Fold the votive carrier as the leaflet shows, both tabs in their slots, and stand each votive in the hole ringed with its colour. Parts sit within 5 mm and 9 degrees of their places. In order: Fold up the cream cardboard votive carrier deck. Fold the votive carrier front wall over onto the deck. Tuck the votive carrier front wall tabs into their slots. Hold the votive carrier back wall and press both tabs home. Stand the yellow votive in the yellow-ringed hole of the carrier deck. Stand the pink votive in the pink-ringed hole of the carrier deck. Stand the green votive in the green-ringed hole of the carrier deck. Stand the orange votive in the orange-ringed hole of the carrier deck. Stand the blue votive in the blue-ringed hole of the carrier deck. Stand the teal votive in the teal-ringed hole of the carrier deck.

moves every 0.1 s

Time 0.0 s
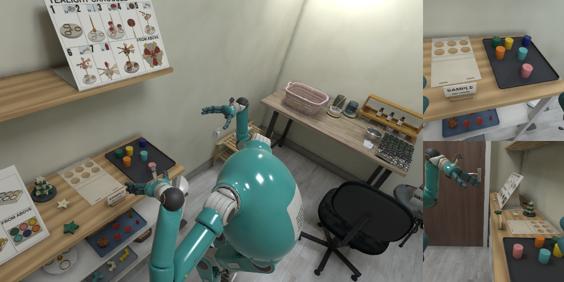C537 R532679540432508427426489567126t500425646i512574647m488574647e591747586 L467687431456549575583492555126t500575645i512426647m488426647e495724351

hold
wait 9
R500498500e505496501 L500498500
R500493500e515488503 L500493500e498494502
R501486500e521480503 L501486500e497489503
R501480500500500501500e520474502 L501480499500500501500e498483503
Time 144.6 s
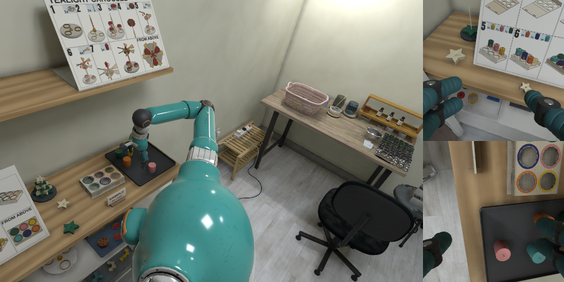C537 R448700471487599511425483564084t500449645i512550646m488550646e514650510 L372696314425558533540500592062t500540645i512461646m488461647e462685241

hold
hold
R500499501 L500501501
hold
R500500500
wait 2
B500499499
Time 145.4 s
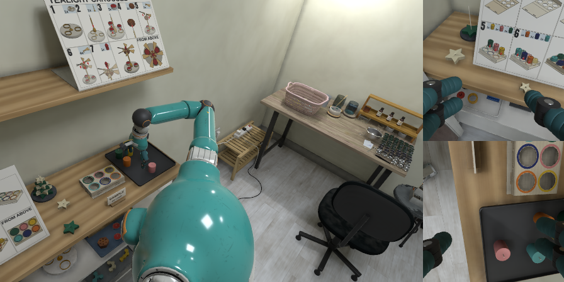C537 R448699471487599511425483564084t500449645i512550646m488550646e514650510 L372696314425558533540500592062t500540645i512461646m488461647e461686241

B499497496
B498494491
B497491487
B497488482
B496485478
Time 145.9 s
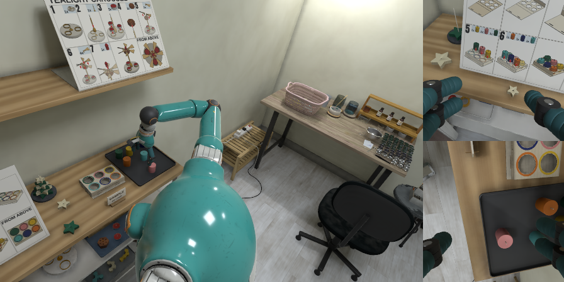C537 R455699478488599512428483567084t500449645i512550646m488550646e521650513 L371696325427558536545500589062t500540645i512461646m488461647e458686247

B495481474
B494479470
B493477466
B492474462
B491472459
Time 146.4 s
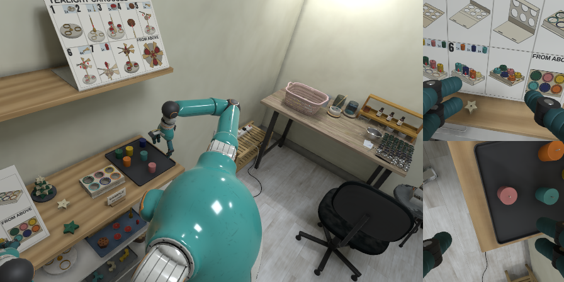C537 R475699496490599514437483576084t500449645i512550646m488550646e545650521 L373696355432558546556500583062t500540645i512461646m488461647e450686265

B490470457
B490468454
B489466451
B489465449
B488464448
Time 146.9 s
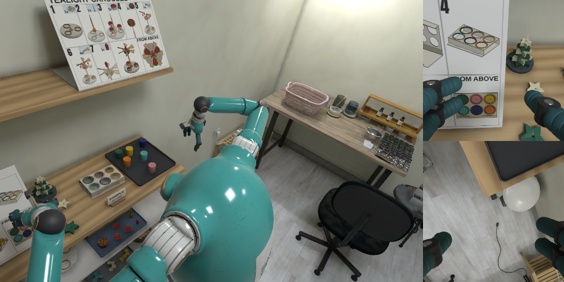C537 R510699517492599515452483586084t500449645i512550646m488550646e581650528 L383696397442558557570500571062t500540645i512461646m488461647e441686293

B488463446
B488463445
B488462445
B488462445
B488462445
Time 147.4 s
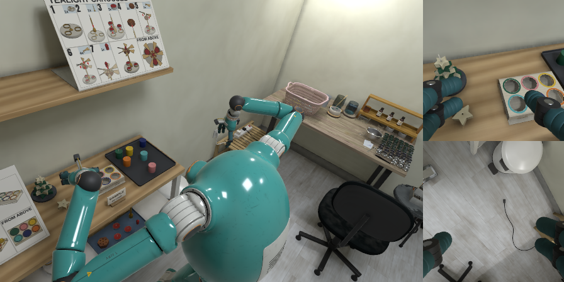C537 R552700532495599516472483594084t500449645i512550646m488550646e624651528 L403696442455558568584500555062t500540645i512461646m488461647e438686328

B487463445
B488463446
B488464448
L499500500 B489465449
B489467451
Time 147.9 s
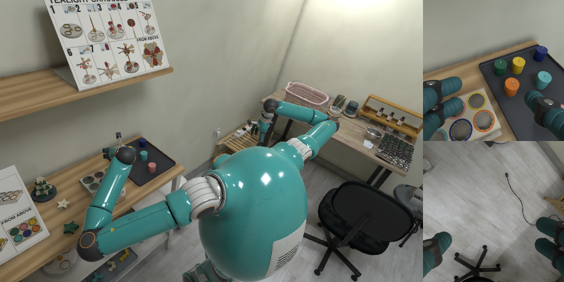C537 R595700538499599517491483598084t500449645i512550646m488550646e666651519 L430696480470558576593500537062t500540645i512461646m488461647e442686361

B490468453
B491470456
B492472459
B492474463
B493476466
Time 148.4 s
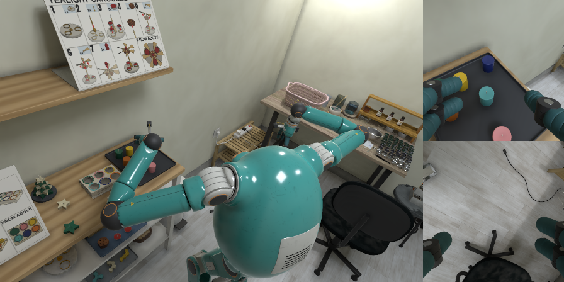C537 R629700536502599517507483598084t500449645i512550646m488550646e697651506 L457696505482558580598500522062t500540645i512461646m488461647e450686387

B494479470
B494482474
B495485478
B496488482
B498490486
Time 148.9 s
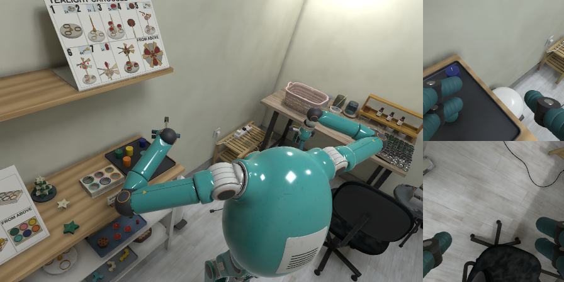C537 R648699532503599517516483597084t500449645i512550646m488550646e714650496 L474696517489558581599500513062t500540645i512461646m488461647e457686401

B499493491
B499497496
hold
hold
hold
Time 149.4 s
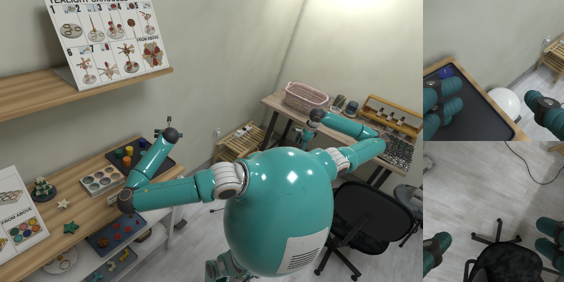C537 R650699532503599517517483597084t500449645i512550646m488550646e717650494 L476696518490558581599500512062t500540645i512461646m488461647e458686404

hold
hold
hold
L499501500
L496503503498502500500
L491507506497504500500
